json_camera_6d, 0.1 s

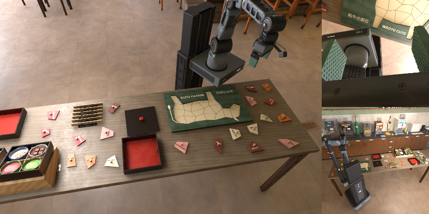R 485 -237 1056, 0 64 77, -76 50 -41, 94. Base. Camera 1148, 0 -64 -77
{"arm": {"position": [0.485, -0.237, 1.056], "rotation": [0.651, 0.584, -0.485, -0.759, 0.503, -0.414], "gripper": 0.094}, "base": [0.000, 0.000, 0.000]}

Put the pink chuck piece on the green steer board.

{"arm": {"position": [0.484, -0.237, 1.056], "rotation": [0.651, 0.583, -0.485, -0.759, 0.503, -0.414], "gripper": 0.094}, "base": [0.035, -0.001, -0.088]}
